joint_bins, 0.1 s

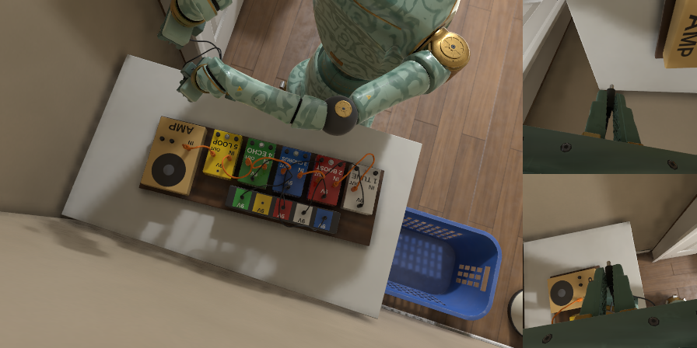R joints 151 13 -109 65 152 -140 -30, 600 -190 1201, 31 -47 -83, -84 -55 -1, 10. L joints 111 -6 -87 58 120 -70 4, 606 -181 970, 16 -57 -80, 97 23 3, 10. Torso joints 199. Base. Camera 739 277 1944, -12 -13 -98, -75 66 0

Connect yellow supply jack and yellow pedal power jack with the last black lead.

124 131 128 128 140 133 132 0 129 138 137 135 143 111 116 0 128 128 128 128
